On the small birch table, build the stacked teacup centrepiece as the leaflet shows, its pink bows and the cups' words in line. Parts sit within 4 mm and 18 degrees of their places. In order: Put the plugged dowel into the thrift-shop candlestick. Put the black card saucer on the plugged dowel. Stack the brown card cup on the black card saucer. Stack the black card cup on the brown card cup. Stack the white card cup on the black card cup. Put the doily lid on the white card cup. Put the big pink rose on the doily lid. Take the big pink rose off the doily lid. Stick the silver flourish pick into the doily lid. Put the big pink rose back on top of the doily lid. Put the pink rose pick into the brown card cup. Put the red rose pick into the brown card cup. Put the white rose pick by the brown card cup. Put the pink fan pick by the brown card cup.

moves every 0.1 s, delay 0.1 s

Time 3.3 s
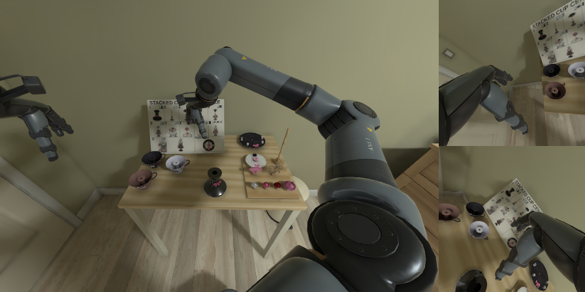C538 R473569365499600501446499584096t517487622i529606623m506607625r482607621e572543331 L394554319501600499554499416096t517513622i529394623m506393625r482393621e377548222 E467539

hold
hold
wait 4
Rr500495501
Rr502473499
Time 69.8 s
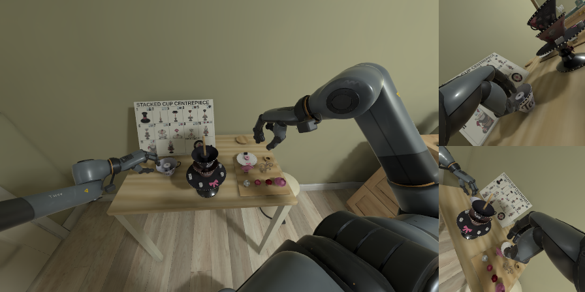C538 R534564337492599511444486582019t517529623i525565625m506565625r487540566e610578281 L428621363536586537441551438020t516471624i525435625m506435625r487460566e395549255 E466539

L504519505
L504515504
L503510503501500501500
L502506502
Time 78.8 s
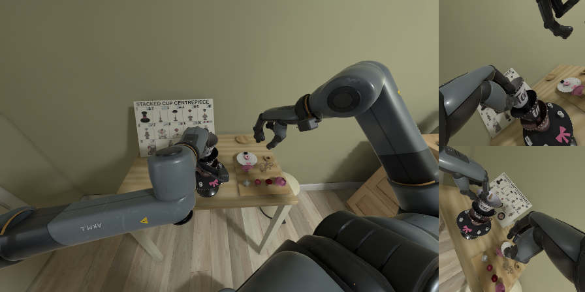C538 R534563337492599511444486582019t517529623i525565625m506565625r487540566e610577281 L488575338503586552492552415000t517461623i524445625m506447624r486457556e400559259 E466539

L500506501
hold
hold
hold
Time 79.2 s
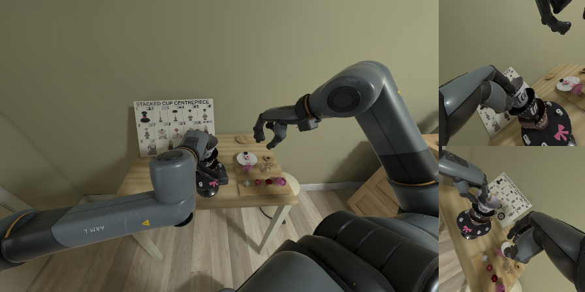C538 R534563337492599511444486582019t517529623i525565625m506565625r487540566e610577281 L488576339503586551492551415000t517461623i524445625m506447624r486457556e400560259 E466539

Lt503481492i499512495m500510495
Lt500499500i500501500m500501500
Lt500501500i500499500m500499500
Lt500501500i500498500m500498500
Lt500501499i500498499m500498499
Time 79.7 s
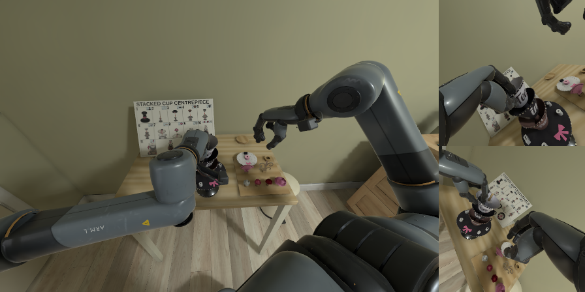C538 R534563337492599511444486582019t517529623i525565625m506565625r487540566e610577281 L488576339503586551492551415003t517464623i524443625m506445625r486457556e400560259 E466539

Lt500502499i500497499m500498499
Lt500505500i501494500m500494500r500502504
Li500495501r500503506
Li500498501r500503507
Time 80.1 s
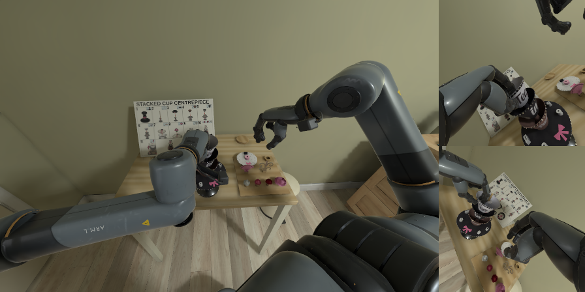C538 R534563337492599511444486582019t517529623i525565625m506565625r487540566e610577281 L488576339503586551492551415013t517468623i525438625m506439624r487459560e400560259 E466539

Lr500501506
Lr500500504
hold
Lr500500501
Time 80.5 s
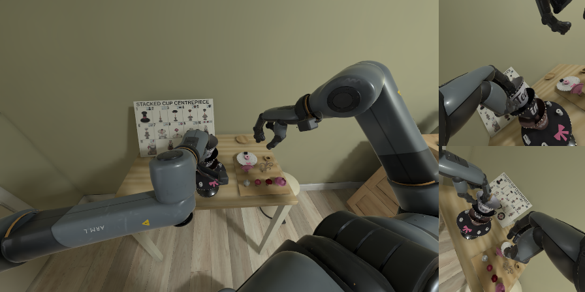C538 R534563337492599511444486582019t517529623i525565625m506565625r487540566e610577281 L488576339503586551492551415014t517469623i525438625m506438624r487460566e400560259 E466539

Lr500500501
hold
L500498499
L500495497
L500489494e498492499
L500482490e496488498
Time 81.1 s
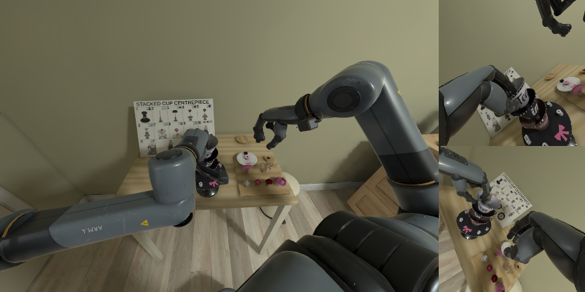C538 R534564337492599511444486582019t517529623i525565625m506565625r487540566e610577281 L488574337503586552492552415014t517469623i525438625m506438624r487460567e400559259 E466539

L491482490500502499500i500499499m500499500
L476486494501506499500
L461490498501509499500t500501500m500499500
L451494501502511499500
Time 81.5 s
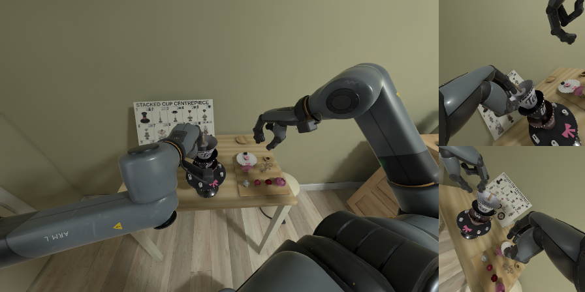C538 R534564337492599511444486582019t517529623i525565625m506565625r487540566e610578280 L478568335508585552486552416015t517469623i525437624m506437624r487460567e390557249 E466539

L447496502502513499500t500502500i500499500m500499500e468494445
L446497502502514499500e473488443
L448496502502513499500i500498500m500498500e481482450
Re501500500 L450497502502512499500e488474458
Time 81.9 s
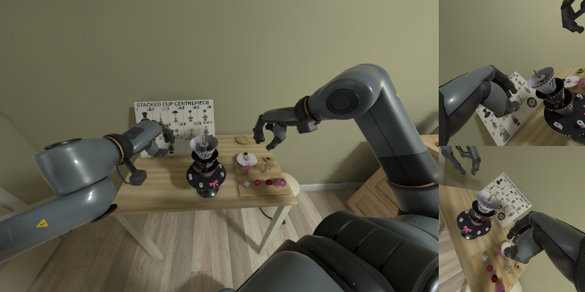C538 R534564337492599511444486582019t517529623i525565625m506565625r487540566e610578280 L456567336519583552470555422018t517471623i525436624m506436624r487460567e379553225 E466539

L459496502502510498500
L472496502501507498500
L485498501501504499500
L494499501
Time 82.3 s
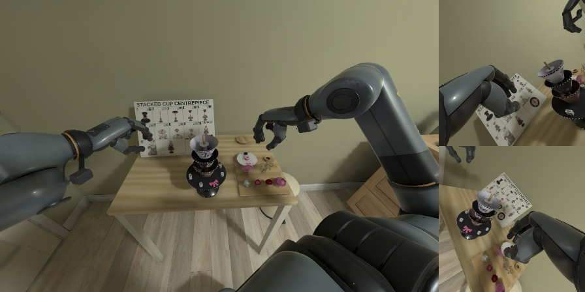C538 R534564337492599511444486582019t517529623i525565625m506565625r487540566e610577280 L443565337527582551463558427019t517471623i525435624m506435624r487460567e377542216 E466539

L499500500
hold
hold
R499499500500499500500
R494496499500498503500
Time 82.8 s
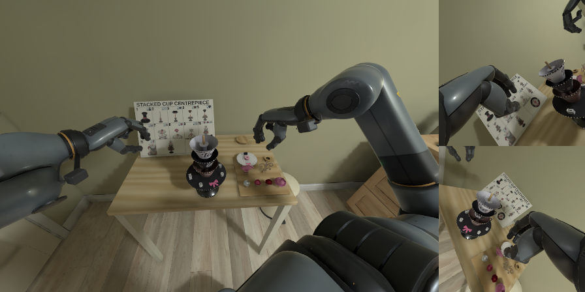C538 R534564337492599511444486582019t517529623i525565625m506565625r487540566e610577281 L442565337527582551463558427019t517471623i525435624m506435624r487460567e377542216 E466539

R486491498499497507500
R477484497497496511500e498492513
R468475495495494516500e498486517
R461467492492493520500e498481519
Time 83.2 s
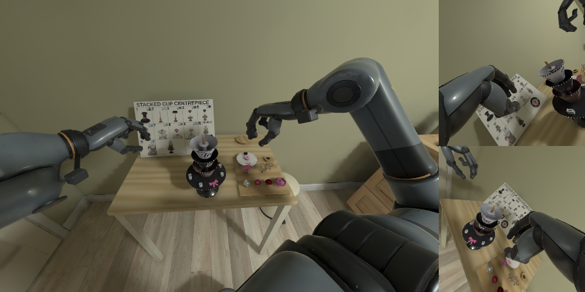C538 R524556336476597506441480578019t517529623i525565625m506565625r487540566e610574286 L442565337527582551463558427019t517471623i525435624m506435624r487460567e377542216 E466539

R457457488489493524500e496478522
R454447484484492527500e494476525
R453438482480493529500e492470525
R454427482475494531500e491465523
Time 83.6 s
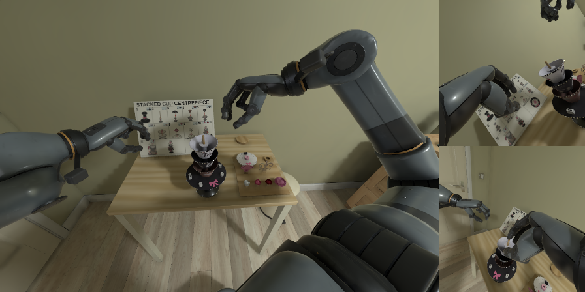C538 R503533328442579481441475577019t517529623i525565625m506565625r487540566e607562297 L442565337527582551463558427019t517471623i525435624m506435624r487460567e377542215 E466539

R458418484470495532500e490463520
R464410489465497532500e488460517
R469404496462499532500
R475401505460501531500
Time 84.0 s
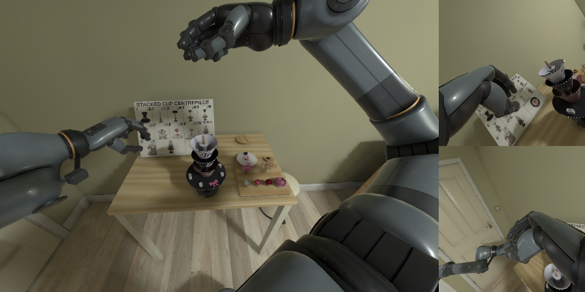C538 R486493322418528449445489583019t517529623i525565625m506565625r487540566e602543305 L442565337527582551463558427019t517471623i525435624m506435624r487460567e377542216 E466539

R482401514458502531500
R489404522458504530500
R497409528459505530500
R505415532461506530500
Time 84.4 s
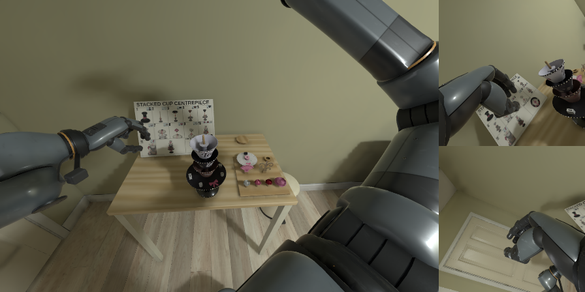C538 R481449331419460456446518583019t517529623i525565625m506565625r487540566e594522304 L442565337527582551463558427019t517471623i525435624m506435624r487460567e377542216 E466539

R513423533464507529500e485462485
R520432530468506529500e486466481
R526441525472506528500e487471480
R527452521475506525500
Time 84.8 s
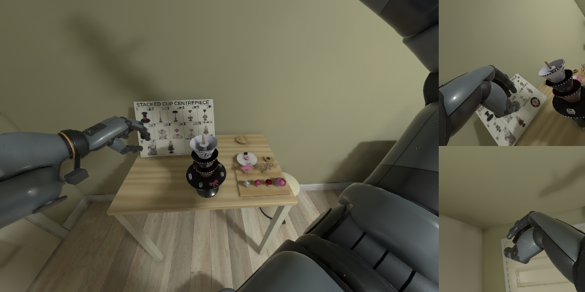C538 R489417345443418492441533574019t517529623i525565625m506565625r487540566e588508297 L442565337527582551463558427019t517471623i525435624m506435624r487460567e377542216 E466539

R528460515480505523500
R525469510485504520500
R520478506489503516500
R515485504492502511500
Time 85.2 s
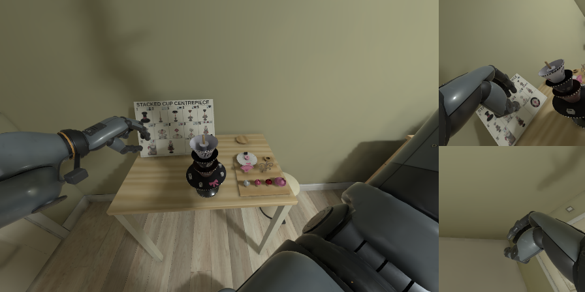C538 R501402350470406516435532569019t517529623i525565625m506565625r487540566e584500290 L442565337527582551463558427019t517471623i525435624m506435624r487460567e377542216 E466539

R508493502496501506500
R503497500
hold
hold
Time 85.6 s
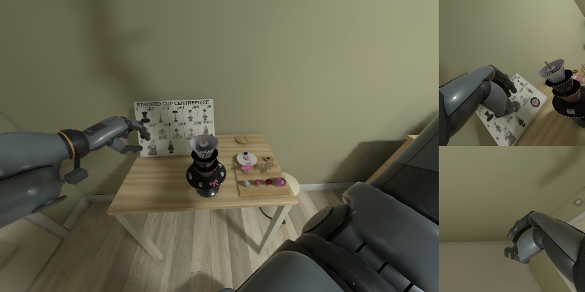C538 R503400351475405519434531569019t517529623i525565625m506565625r487540566e583499289 L442565337527582551463558427019t517471623i525435624m506435624r487460567e377542215 E466539

hold
R500500500499500500500
R501502503497499502500
R504506509492497507500
R507513519484494513500
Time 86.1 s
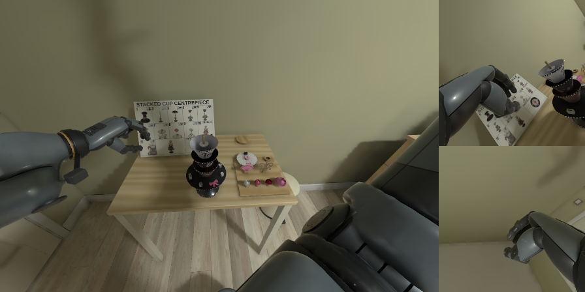C538 R504401352478405522433532567019t517529623i525565625m506565625r487540566e583499289 L442565337527582551463558427019t517471623i525435624m506435624r487460567e377542216 E466539

R509520527477491518500
R510530534470489524500
R509544539463489528500
R506559543457489532500
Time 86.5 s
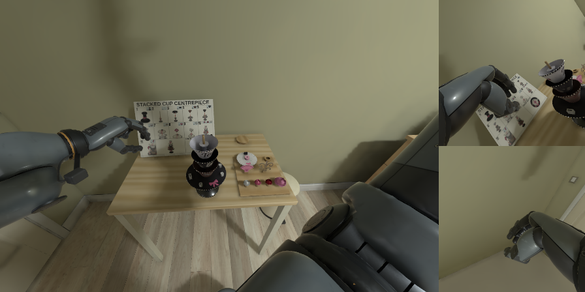C538 R509412366500417556415529543019t517529623i525565625m506565625r487540566e585501291 L442565337527582551463558427019t517471623i525435624m506435624r487460567e377542216 E466539

R502574541451491535500
R498589535447494536500
R494600523444498535500
R494607511442503533500
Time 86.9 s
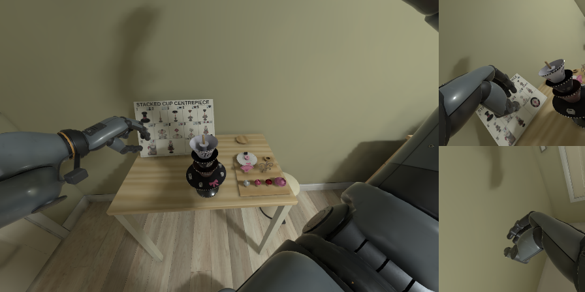C538 R509450384518484597402501519019t517529623i525565625m506565625r487540566e587505294 L442565337527582551463558427019t517471623i525435624m506435624r487460567e377542216 E466539

R498607502442507529500
R506598499446508522500
R510588497450507516500
R509575492456504512500
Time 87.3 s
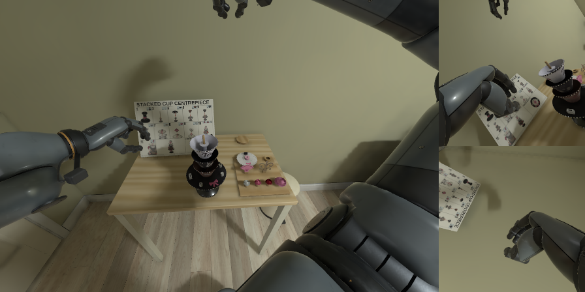C538 R510498385516567572408484536019t517529623i525565625m506565625r487540566e589510298 L442565337527582551463558427019t517471623i525435624m506435624r487460567e377542216 E466539

R506564484460502511500
R503551480464501509500
R502538479470501507500
R501528481477500505500
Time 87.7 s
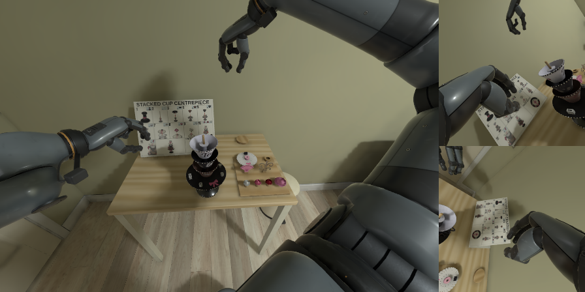C538 R511525377505597523411494545019t517529623i525565625m506565625r487540566e591516302 L442565337527582551463558427019t517471623i525435624m506435624r487460567e377542215 E466539

R501519485483500504500
R501510491489500502500
R500504496
R500500499499500500500
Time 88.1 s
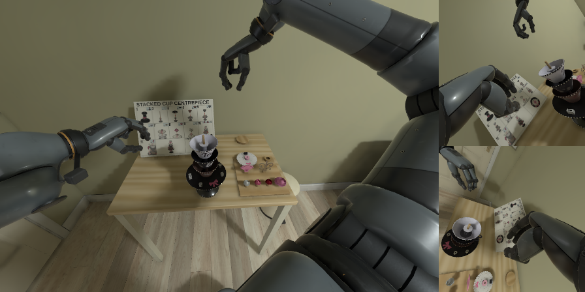C538 R512533370500600500411500546019t517529623i525565625m506565625r487540566e592518303 L442565337527582551463558427019t517471623i525435624m506435624r487460567e377542215 E466539

hold
R500500500 L500500500
Rt500499500m500501500
R501505501
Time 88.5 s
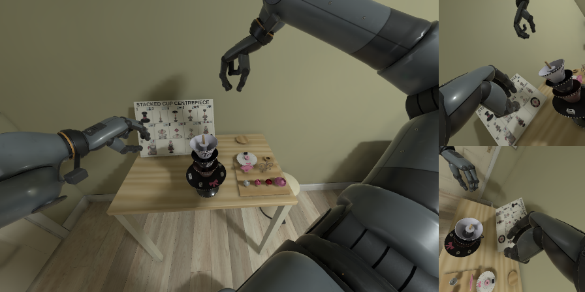C538 R512533370500600500411500546019t517529623i525565625m506565625r487540566e592518303 L442565337527582551463558427019t517471623i525435624m506435624r487460567e377542215 E466539

R503512503t500498500i500501500m500501500
R508524506m500501500
R512538509i500502500m500501500e513539511
R514547512t500498500i500502500m500502500e513544509
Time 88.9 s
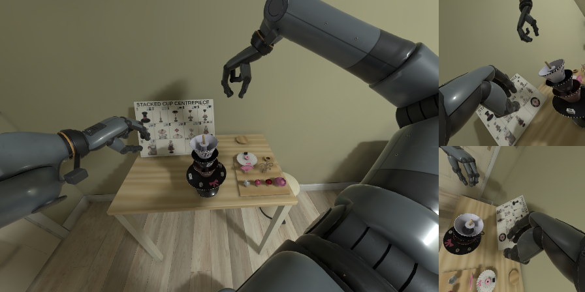C538 R515544373500600500411500546022t517527623i525566625m506566625r487540566e596529306 L442565337527582551463558427019t517471623i525435624m506435624r487460567e377542216 E466539

R515549513t500499500e511541505
R514549512500499500500t500498500i500502500m500502500e509536501
R514549511i500501500e509530496
R514550511t500498500i500502500m500502500
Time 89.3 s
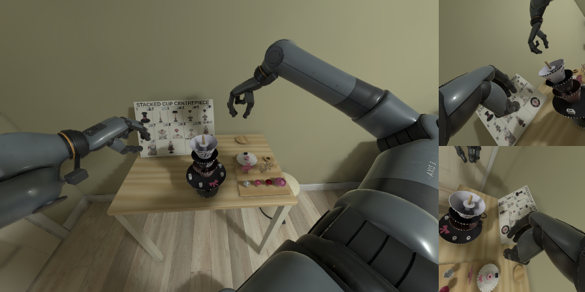C538 R521566378500600500411500545026t516525623i525568625m506568625r487540566e601546307 L442565337527582551463558427019t517471623i525435624m506435624r487460567e377542216 E466539

R515549512i500501500m500501500
R515550513t500497500i500502500m500502500
R515550513t500499500i500501500m500501500
R514549512t500497500i500503500m500503500e502514497
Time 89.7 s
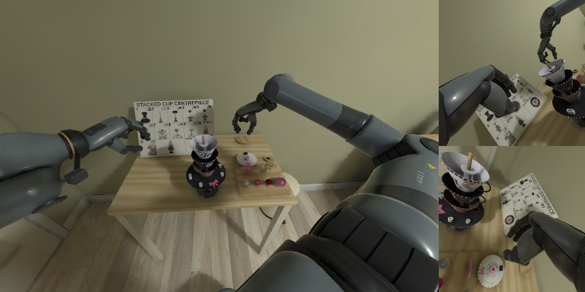C538 R527588384500600500411500545030t516523623i526570625m506570625r487540566e602555305 L442565337527582551463558427019t517471623i525435624m506435624r487460567e377542215 E466539

R514549512t500499500i500501500m500501500e501511498
R515548512t500497500i500503500m500503500
R514545511t500499500i500501500m500501500
R511537509t500498500i500502500m500502500
